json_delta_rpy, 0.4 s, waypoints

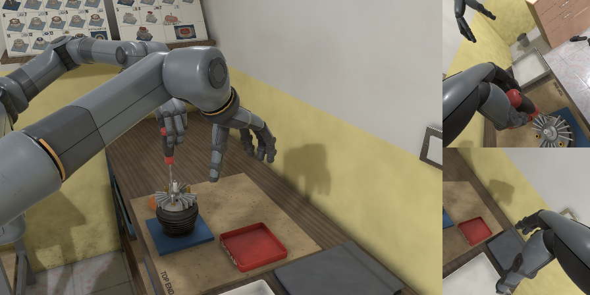R 515 -335 418, 0 1 -100, 94 35 0, 96, tips 17 -13 122, 29 106 123, 6 107 125, -18 107 121. L 489 -16 351, 0 0 -100, -8 100 0, 40, tips 16 -19 124, 26 -75 125, 6 -75 124, -13 -40 67. Base. Camera 223 -862 738, 40 81 -43, 89 -45 -2

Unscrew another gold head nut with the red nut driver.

{"right": {"position": {"x": -0.1, "y": -0.6, "z": -0.3}, "thumb": {"thumb_x": -0.1, "thumb_y": 0.1, "thumb_z": 0.0}, "index": {"index_x": 0.0, "index_y": -0.1, "index_z": 0.0}, "middle": {"middle_x": 0.0, "middle_y": -0.1, "middle_z": 0.0}, "ring": {"ring_x": 0.0, "ring_y": -0.1, "ring_z": 0.0}}, "left": {"position": {"x": -0.6, "y": -1.1, "z": 0.0}, "rotation": {"roll": -0.2, "pitch": 0.2, "yaw": -27.9}, "grip": 0.30, "thumb": {"thumb_x": 0.5, "thumb_y": -5.0, "thumb_z": 0.2}, "index": {"index_x": -0.3, "index_y": 3.8, "index_z": -0.5}, "middle": {"middle_x": 0.0, "middle_y": 7.8, "middle_z": 0.1}, "ring": {"ring_x": -0.2, "ring_y": 0.0, "ring_z": -0.3}}}
